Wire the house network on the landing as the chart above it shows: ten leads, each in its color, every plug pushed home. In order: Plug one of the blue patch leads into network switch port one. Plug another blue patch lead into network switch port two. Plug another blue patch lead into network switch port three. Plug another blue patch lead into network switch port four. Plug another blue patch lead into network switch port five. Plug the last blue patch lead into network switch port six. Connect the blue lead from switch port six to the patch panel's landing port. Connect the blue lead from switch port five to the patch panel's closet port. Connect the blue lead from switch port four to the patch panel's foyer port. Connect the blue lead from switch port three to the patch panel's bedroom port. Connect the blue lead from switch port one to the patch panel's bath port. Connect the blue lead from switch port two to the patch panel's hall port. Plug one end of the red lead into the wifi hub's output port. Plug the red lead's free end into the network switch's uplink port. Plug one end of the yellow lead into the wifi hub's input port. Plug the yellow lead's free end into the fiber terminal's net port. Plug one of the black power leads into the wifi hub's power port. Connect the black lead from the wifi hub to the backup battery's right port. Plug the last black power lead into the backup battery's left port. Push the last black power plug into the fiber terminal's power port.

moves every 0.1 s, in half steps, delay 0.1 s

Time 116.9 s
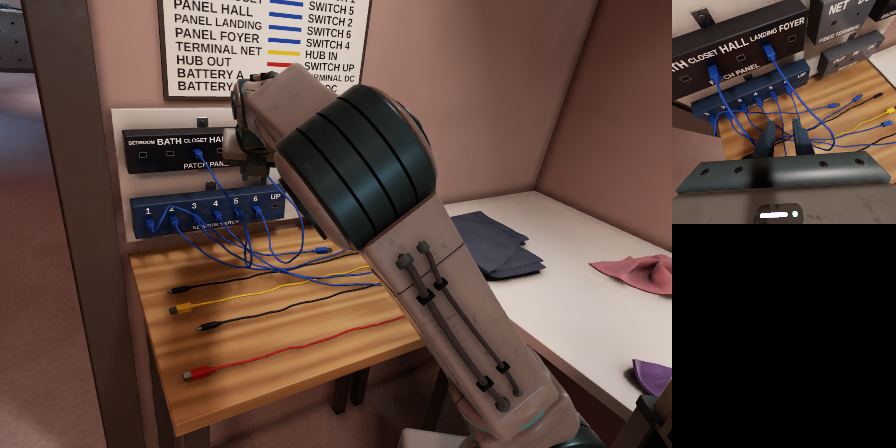C527 R472579445490575566599500515024e506527325

R610540457494540498500
R613544466496542499500
R615548478496544499500
R615552492498546499500e456542498
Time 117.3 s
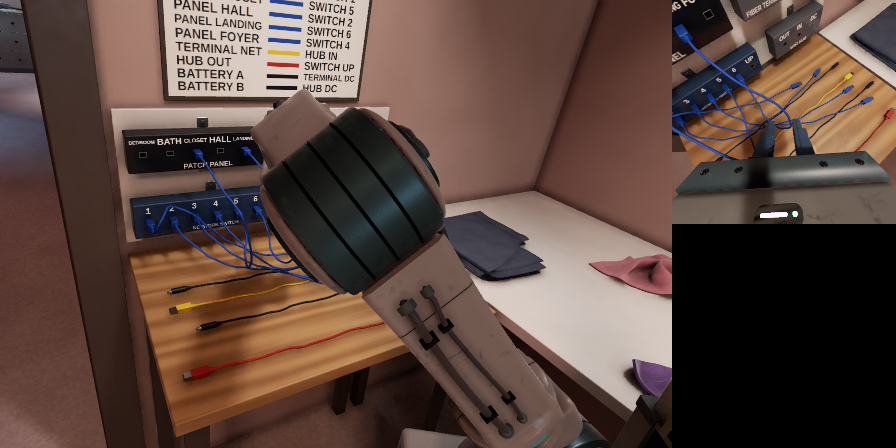C527 R495588437508577564599500487024e506529314

R612556506501548498500
R609558520501548498500
R606558530501548498500
R604560537503548497500
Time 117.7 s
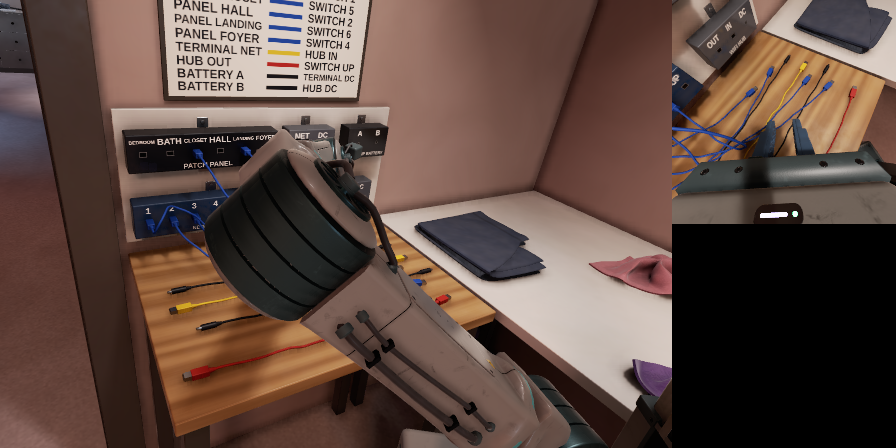C527 R518600439529577557589500454024e496537317

R600560542503548497500
R599560544503546497500
R597560543503546497500
R585558537504542495500
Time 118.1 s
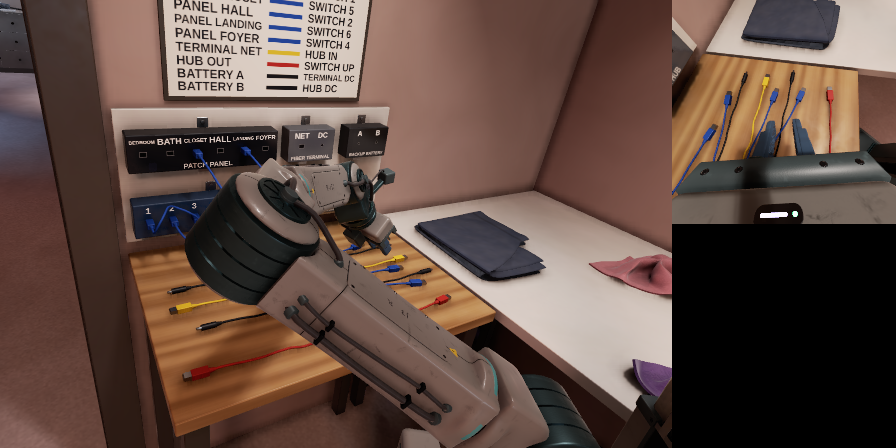C527 R540613448549575545568500427024e486550336

R572554531504538495500
R562552523503536497500e486576578
R554552520503534497500
R545550515501530496500
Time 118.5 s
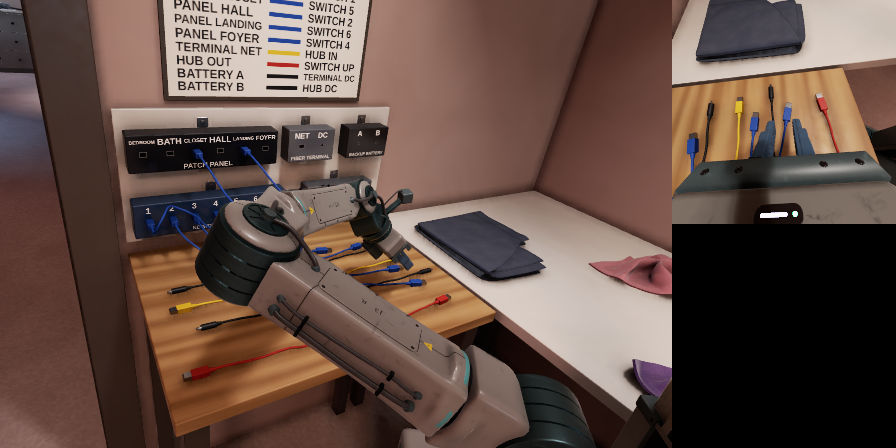C527 R555624454562572531544500410024e482565355

R539544511501526496500
R525532506501518498500
R511520504501510498500
hold
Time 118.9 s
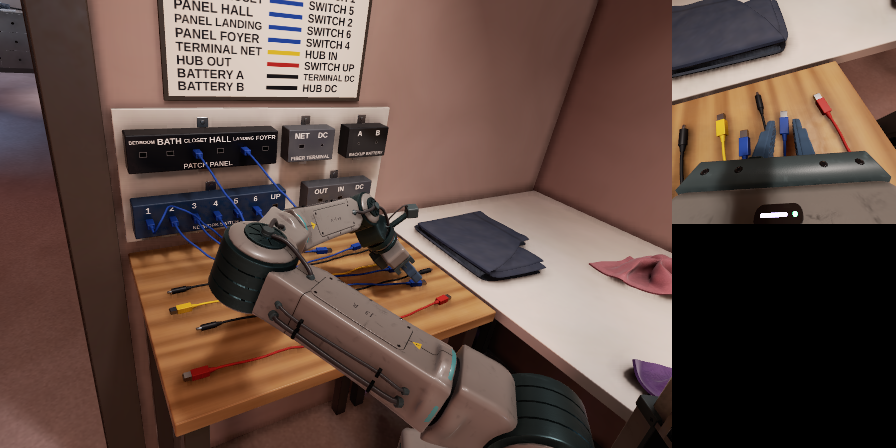C527 R561633457568571520529499404024e482577366

R500500500
hold
hold
R504506501499502502500
R506512502501504503500
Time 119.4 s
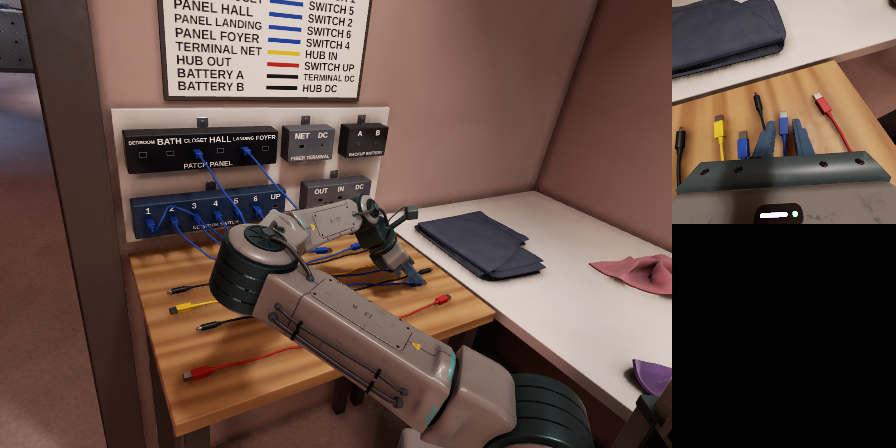C527 R562633457568570520528500404024e482579367

R506514502
R502514501
R502514501
R502512501
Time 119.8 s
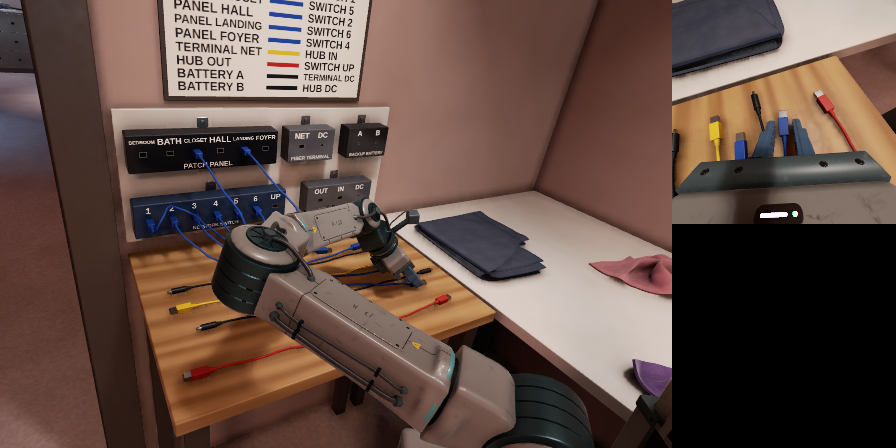C527 R562636457568571519527500404024e482579368

hold
R500504500500500500476
hold
hold
